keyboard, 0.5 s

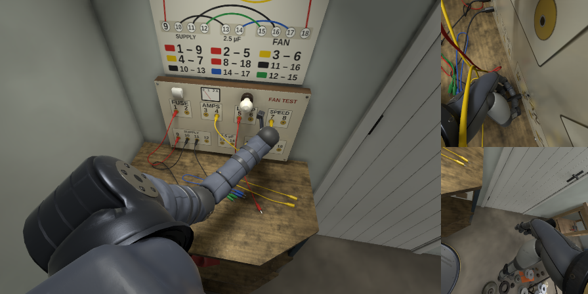R 361 568 -24, -7 99 -13, 68 14 72, 96, tips 15 -12 123, 21 106 124, 4 106 125, -13 107 122, -28 104 102. L 168 637 589, 52 75 41, 85 -50 -16, 0, tips 17 -36 106, 18 -57 108, 7 -45 63, -10 -43 56, -22 -41 51. Base. Head 49 46. Camera 728, 0 72 70, 100 0 0

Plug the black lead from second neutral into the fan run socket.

L> d1 w8 i2 q1 x1 thumb 1 -9 -8 index 3 7 -8
